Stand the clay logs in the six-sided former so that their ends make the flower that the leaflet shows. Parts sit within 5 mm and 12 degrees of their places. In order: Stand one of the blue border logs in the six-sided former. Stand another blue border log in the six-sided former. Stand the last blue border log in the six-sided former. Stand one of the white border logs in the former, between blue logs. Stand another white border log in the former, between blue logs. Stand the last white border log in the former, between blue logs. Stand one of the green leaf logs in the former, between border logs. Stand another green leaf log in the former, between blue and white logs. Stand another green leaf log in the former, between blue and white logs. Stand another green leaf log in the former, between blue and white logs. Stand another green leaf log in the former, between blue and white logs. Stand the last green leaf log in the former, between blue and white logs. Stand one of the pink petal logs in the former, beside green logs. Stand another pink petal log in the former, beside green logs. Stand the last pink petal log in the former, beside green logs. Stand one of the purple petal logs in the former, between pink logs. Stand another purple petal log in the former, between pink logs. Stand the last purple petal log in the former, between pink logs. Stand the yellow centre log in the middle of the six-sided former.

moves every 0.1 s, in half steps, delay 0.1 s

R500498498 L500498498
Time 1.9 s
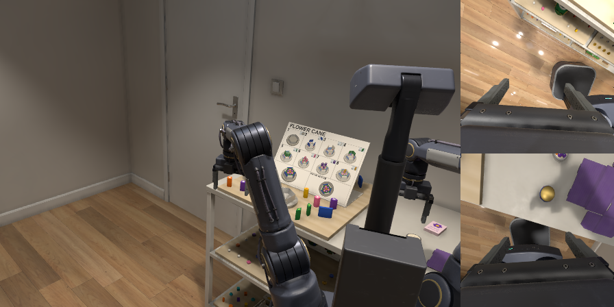C521 R644646498500600500594500466110e665575423 L506651543500600500594500466110e517576467

R500496498 L500494498
R500488498e500488500 L500486498e500488500
R500474496e500474500 L502474498e500474500
R500462496e500460498 L502462498e500460500
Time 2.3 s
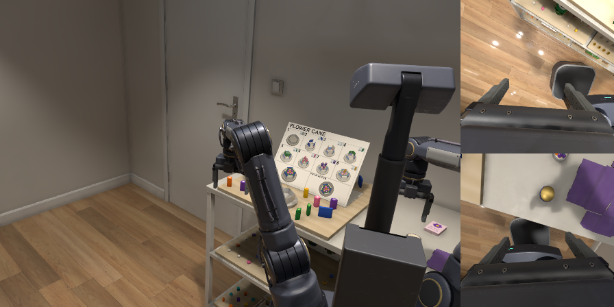C521 R643643498500600500594500466110e665572423 L506648543500600500594500466110e517574467

R502454498e500458498 L500454496e500456498
R502444498e500456498 L500444498e500456498
R502444498e500456498 L500442498e500456498
R500452498e500458500 L502452498e500456498
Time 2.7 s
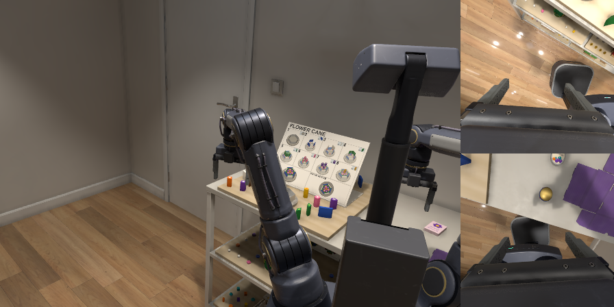C521 R644634498500600500594500466110e665565423 L506639543500600500594500466110e517567466

R500458498e500458500 L500456496e500456500
R500460498e500456500 L500458498e500456500
R500458496e500456500 L500458498e500456500
R502456496e500456500 L502456498e500456500
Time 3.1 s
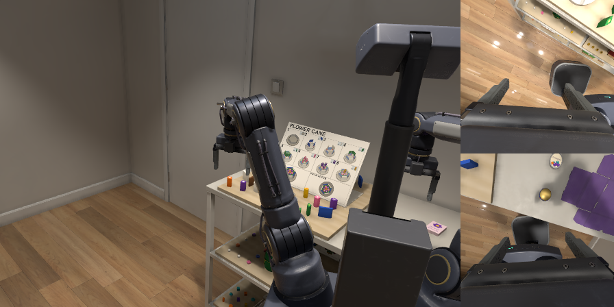C521 R643625498500600500594500466110e665556423 L506630543500600500594500466110e517558466

R502456498e500458500 L502456496e500456500
R500456498e500456500 L502454496e500456500
R500454498e500456500 L500454498e500456500
R500454498e500456500 L500452498e500456500
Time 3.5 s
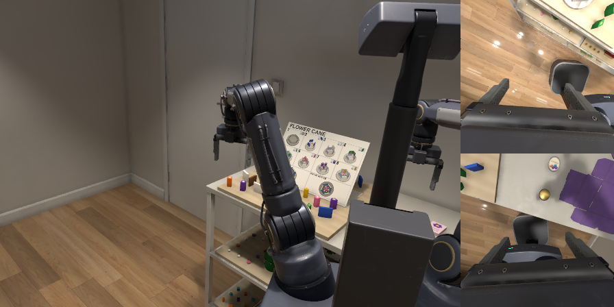C521 R643614498500600500594500466110e665545423 L506619543500600500594500466110e517546466

R502456498e500458500 L500456498e500456500
R502458496e500458500 L502458498e500456500
R500458496e500456500 L502458498e500456500
R500462496e500456500 L500462496e500456500
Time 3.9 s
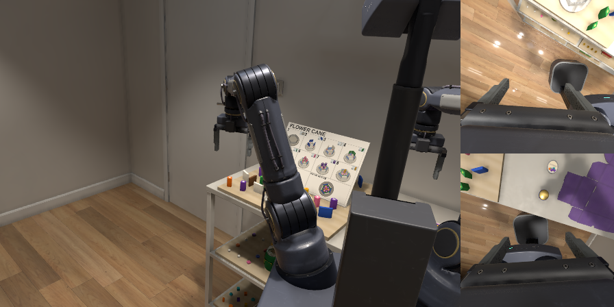C521 R644607498500600500594500466110e665538423 L507612543500600500594500466110e517540466

R500472498e500460502 L500470496e500460502
R502484498e500478502 Le500478502
L502494498
hold
